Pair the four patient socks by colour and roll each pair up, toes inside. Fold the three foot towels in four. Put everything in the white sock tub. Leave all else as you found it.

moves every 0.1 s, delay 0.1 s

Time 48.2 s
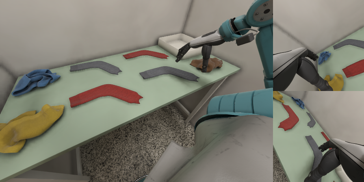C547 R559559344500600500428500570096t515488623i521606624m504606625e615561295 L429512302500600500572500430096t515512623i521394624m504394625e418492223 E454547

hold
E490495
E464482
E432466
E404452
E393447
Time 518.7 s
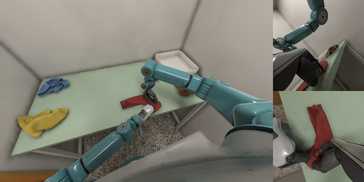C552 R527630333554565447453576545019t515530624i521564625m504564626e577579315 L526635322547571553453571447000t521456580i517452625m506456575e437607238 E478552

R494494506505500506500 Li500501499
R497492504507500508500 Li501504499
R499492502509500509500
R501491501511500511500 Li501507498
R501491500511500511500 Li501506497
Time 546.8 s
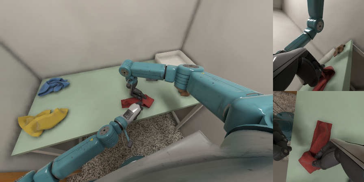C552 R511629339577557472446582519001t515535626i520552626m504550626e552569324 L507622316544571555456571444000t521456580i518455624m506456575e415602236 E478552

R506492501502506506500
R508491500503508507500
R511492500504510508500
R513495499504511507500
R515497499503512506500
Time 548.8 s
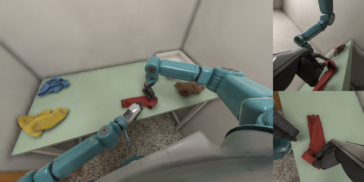C552 R525626335548576455444565552001t514535626i520552626m504550626e584568318 L507622316544571555456571444000t521456580i518455624m506456575e415602236 E478552

R497504502494498493500
R497505503494498493500
R496505503495498494500
R495505504496498495500
R494504504497498496500
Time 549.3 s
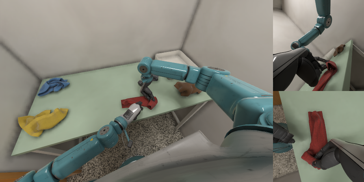C552 R523628336557564450451576542001t514535626i520552626m504550626e574570321 L507622316544571555456571444000t521456580i518455624m506456575e415602236 E478552

R494504504498498497500
R495504504499499498500
R497503503499499498500
hold
R499500501500500500500
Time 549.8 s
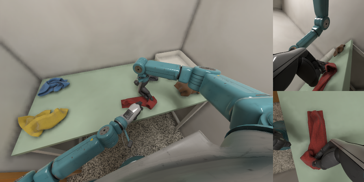C552 R521629337562560449454580538001t514535626i520552626m504550626e567570322 L507622316544571555456571444000t521456580i518455624m506456575e415602236 E478552

hold
R500500500
hold
L501500501
L503500503
L507499506499501501500
L510499509
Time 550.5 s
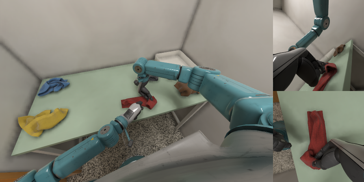C552 R521629337561560449454580539001t514535626i520552626m504550626e567570322 L508622317544571555456570444000t521456580i518455624m506456575e416603236 E478552

L511499511499501501500
L512500511498501501500
L512500512498501502500
L511499512499501502500
L510499511499501501500
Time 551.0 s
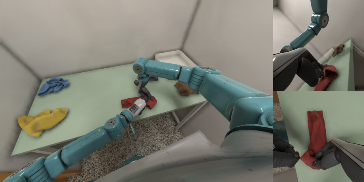C552 R521629337561560449454580539001t514535626i520552626m504550626e567570322 L514622323543574553453568443000t521456580i518455624m506456575e420600245 E478552

L509500510
L508502509
L506507509
L505512508
L503515507
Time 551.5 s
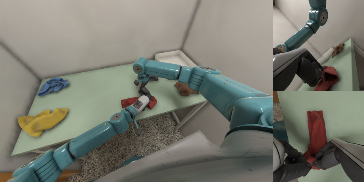C552 R521629337561560449454580539001t514535626i520552626m504550626e567570322 L518624328543574552452567443000t521456580i518455624m506456575e425599250 E478552

L501515505
L499514503
L499512502
L499509501i499498501
L499506500
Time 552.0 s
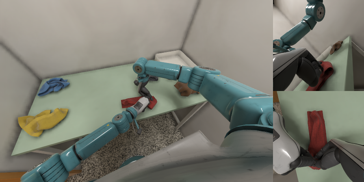C552 R521629337561560449454580539001t514535626i520552626m504550626e567570322 L519631330543574552452567443000t521456580i518455624m506456575e430602247 E478552

Li499497501
Li499497501
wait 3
Rt503523492i500488495m501494497
R500499500t502511496i501498498m500502498 L500501501
Rt501499498i501508499m500511499
R500498501t500495499i501513500m500512499 L500501500
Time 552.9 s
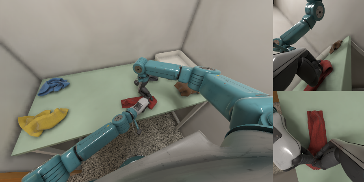C552 R521629337561560449454580539002t515535625i521553626m504551626e567570322 L518632330543574552452567443000t521456580i517452625m506456575e431602247 E478552

Rt500494499i500510499m500511500 L500501500
Rt500495500m500505500 L500502500
R500499500t500498500i500501500m500501500 Li500501500
Ri500499500 L500501500
Rt500501500
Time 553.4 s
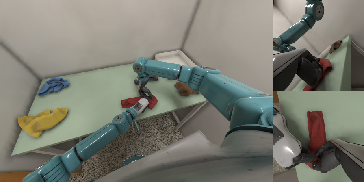C552 R521629338561560449454580539020t515530624i521565625m504564625e567570322 L518632330543574552452567443000t521456580i517451625m506456575e431603246 E478552

Ri500499500
hold
Rt501507498i500496499m500498499
Rt501513497i500492498m500496499
Rt501514496i500492498m500496499
R499500502500500501500t501508498
R498499504t500502500i500498500
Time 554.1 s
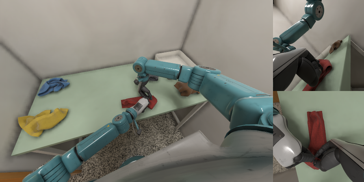C552 R521628338561560449454580539004t516540622i521558624m504560624e567570322 L518633330543574552452567443000t521456580i517452625m506456575e431603246 E478552

R495498506501500502500t500499501i500499500
R492497509502500503500t500498501m500500501
R493496510504500504500t500498501i499500500
R495495508505500505500t500498501
R498493506506500508500i500501500
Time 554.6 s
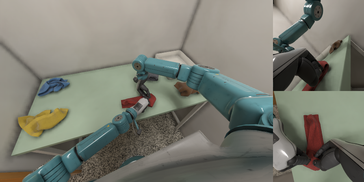C552 R518627341559564451451577541006t516538623i521559624m504560625e566569323 L518633330543574552452567443000t521456580i517452625m506456575e431603246 E478552

R499491504508499510500t500499500e522494499
R501491502509498511500
R502491501510498512500t500499500
R503491500510499513500
R503491500509499512500
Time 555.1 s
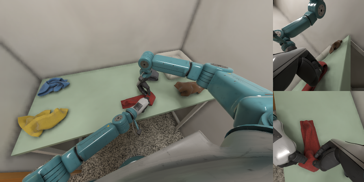C552 R518624344547580463437560550009t515536624i521559624m504560625e577567321 L518632330543574552452567443000t521456580i517452625m506456575e431602246 E478552

R503493499508498512500t500495501i500504501m500503501
R503494498508498511500
R503496498505499507500m500503500
Rt500498500
hold
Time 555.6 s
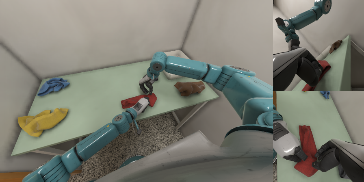C552 R519620344531592476426539556016t515531625i521563625m504563625e590566316 L518632330543574552452567443000t521456580i517452625m506456575e431602246 E478552

R500500500500500500500
hold
hold
hold
hold
hold
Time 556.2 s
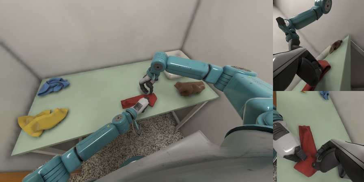C552 R519620344530592477426538556018t515531624i521563625m504563625e590566316 L518632330543574552452567443000t521456580i517452625m506456575e431602246 E478552

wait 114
R501498499501499502500t500498500i500502500m500502500
R502497498502498503500t500493500i500507500m500506500
R505495497504496506500i500506500m500506500
R506494497506495508500
R508494496506495510500
R509496495506495510500
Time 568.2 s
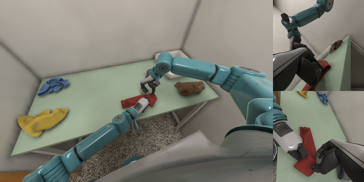C552 R520618343524596483421529554030t515524624i521569625m504569625e596564313 L518632330543574552452567443000t521456580i517452625m506456575e431602246 E478552

R509498495507496511500
R509499495507497512500
R510500494507498512500
R510502494508499512500
R510507494508500513500
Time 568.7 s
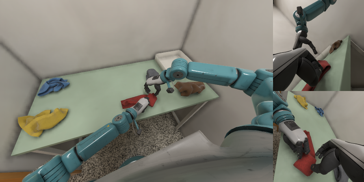C552 R524617341505600497414506550031t515524624i521570625m504570625e610559304 L518632330543574552452567443000t521456580i517452625m506456575e431602246 E478552

R510512494508500514500
R508515494505500511500
R505516495503499506500
R502516498
R501517498
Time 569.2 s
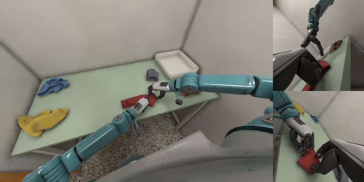C552 R528623338485599508415483549031t515524624i521570625m504570625e617555295 L518632330543574552452567443000t521456580i517452625m506456575e431603246 E478552

R500517498
R500515499
R500512500
R500509500
hold
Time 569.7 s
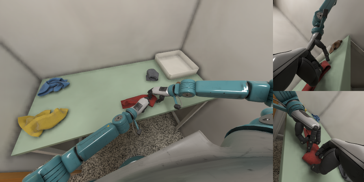C552 R528631338485599508415483549031t515524624i521570625m504570625e616560295 L518632330543574552452567443000t521456580i517452625m506456575e431602246 E478552

hold
hold
R500501500
hold
R500501500
R500501500
R500502500
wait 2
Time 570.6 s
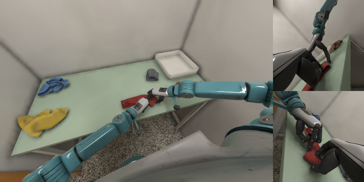C552 R528633338485599509415483549031t515524624i521570625m504570625e616560295 L518632330543574552452567443000t521456580i517452625m506456575e431603246 E478552

hold
R500501500
R500502500m501500501
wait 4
Ri500501500m499501500
hold
hold
L499497499
L498493497
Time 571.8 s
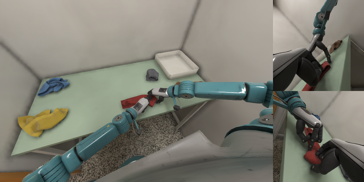C552 R528633338485599509415483549031t515524624i521570625m504570626e616561295 L518632330543574552452567443000t521456580i517452625m506456575e431603246 E478552

L497488495
Ri501500500 L495485493
L493485491
Rm500500499 L492486489
L492486486500499500500
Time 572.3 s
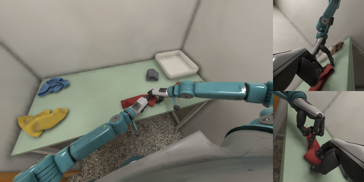C552 R528633338485599509415483549031t515524624i522570625m504570626e616561295 L516626327543574552452567443000t521456580i517452625m506456575e425601247 E478552

L491487484500498500500
L490489482500497500500
Ri499500500 L489491481500497500500
Rm501500501 L489492481500497500500
L490495482500497500500
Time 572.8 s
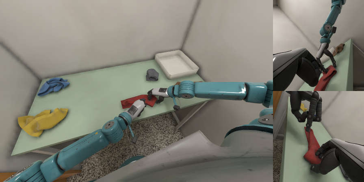C552 R528633338485599509415483549031t515524624i521570625m504570625e616561295 L511620318541574553454567441000t521456580i517452625m506456575e417601242 E478552

Ri500499500m500499501 L492497486500497500500
L494499490e495501491
L497499495500499500500e496499497
hold
L500500500
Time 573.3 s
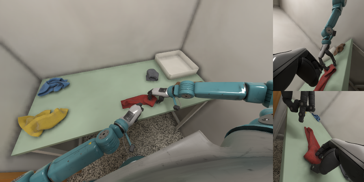C552 R528633338485599509415483549031t515524624i521569625m504569626e616561295 L507618312539574555457567440000t521456580i517452625m506456575e414602236 E478552

Ri500500501
hold
hold
Ri501500500
R500502500m500501500
Rm500501499
Ri500501499
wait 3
Rm500500501
Rt500503500i500499501m500499501
Rt500505500i500497501m500496501
R499502500t500505500i500496500m500495500
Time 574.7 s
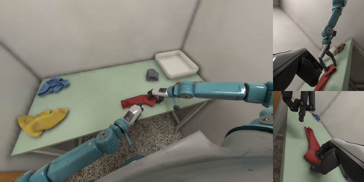C552 R528633338485599509415483549031t515524624i521570625m504570625e616561295 L507618312538574555457567439000t521456580i517452625m506456575e414602236 E478552

Rt500505500i500494500m500495500
R500502500t500504500i500494500m500494500
Rt500504500i500494500m500495500
Rt500504500i500493500m500494500
Rt500505500i500493500m500494500
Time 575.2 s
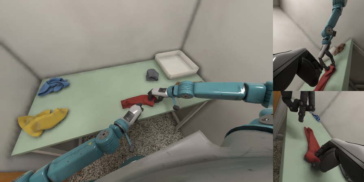C552 R527633338485598509415482549017t515531625i521563626m504563626e616561295 L507618312538574555457567439000t521456580i517452625m506456575e414602236 E478552

Rt500505500i500492500m500494500
Rt500506500i500491499m500494500
R502503500t500506499i500490498m500493499
Rt500508499i500496498m500493499
Rt500503499m500493499
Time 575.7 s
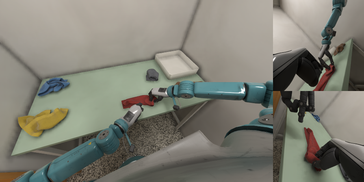C552 R527633338485598509415482549006t515535625i522556627m504557626e616561295 L507618312538574555457567439000t521456580i517452625m506456575e414602236 E478552

R502503499t501508498i499493498m500497498
Rt501516495i499487497m500494497
Rt502523492i498483494m501493496
R501503500t502523491i498483493m501492496
Rt503523491i498483493
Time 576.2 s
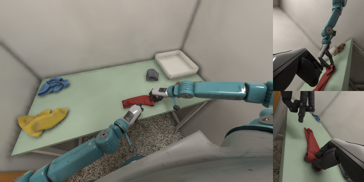C552 R527633338485598509415482549002t515537625i522554627m504554626e616561295 L507618312538574555457567439000t521456580i517452625m506456575e414602236 E478552

R501502500
hold
R501503500
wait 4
R501502500
hold
R501503500
hold
hold
R500500501499500498500
R500499501498499496500
R498497501496498493500
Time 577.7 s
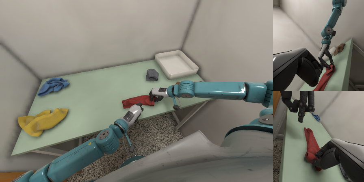C552 R527633338486599508414483549001t515537625i521554627m505554626e616561295 L507618312538574555457567439000t521456580i517452625m506456575e414602236 E478552

R496494502495497491500
R495491502494495490500
R494491502494494489500
R493491503495493489500
R492491503495492489500
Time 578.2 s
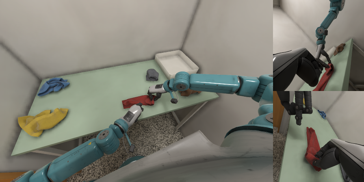C552 R526629338501600499410502544001t515537625i521553626m505553625e611561301 L507618312538574555457567439000t521456580i517452625m506456575e414602236 E478552

R492491503496492489500
R492492503496492489500
R492494502496492489500
R491495502496491489500t502523491
R490497502497491489500
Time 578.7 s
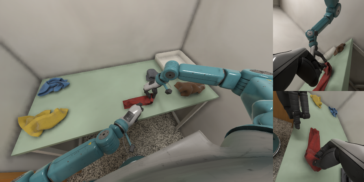C552 R523625339522597493407523529001t515537625i521553626m505553625e601564310 L507618312538574555457567439000t521456580i517452625m506456575e414602236 E478552

R490498501498491489500m500493497
R490498501498492488500
R489498501498492488500
R489499501499492489500
R491500500499493491500
